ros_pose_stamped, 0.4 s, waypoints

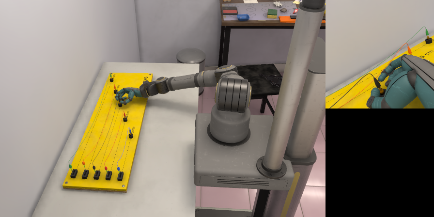R 526 -286 45, 63 69 -35, 74 -67 0, 8, tips 15 25 91, 15 54 92, 5 37 62. Base. Camera 179 850 935, 10 -77 -63, -99 -9 -4
pose: {position: {x: 0.5258, y: -0.2864, z: 0.0450}, orientation: {x: -0.751, y: -0.333, z: -0.521, w: 0.231}}
gripper: {position: 0.0080}
thumb: {thumb_x: 0.0147, thumb_y: 0.0247, thumb_z: 0.0908}
index: {index_x: 0.0149, index_y: 0.0540, index_z: 0.0918}
middle: {middle_x: 0.0050, middle_y: 0.0366, middle_z: 0.0620}
base: {forward: 0.0000, left: 0.0000, turn_left: 0.000}

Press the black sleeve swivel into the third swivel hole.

pose: {position: {x: 0.5229, y: -0.2883, z: 0.0480}, orientation: {x: -0.867, y: -0.384, z: -0.289, w: 0.130}}
gripper: {position: 0.0073}
thumb: {thumb_x: 0.0146, thumb_y: 0.0248, thumb_z: 0.0908}
index: {index_x: 0.0148, index_y: 0.0539, index_z: 0.0917}
middle: {middle_x: 0.0050, middle_y: 0.0368, middle_z: 0.0616}
base: {forward: 0.0005, left: 0.0000, turn_left: 0.000}
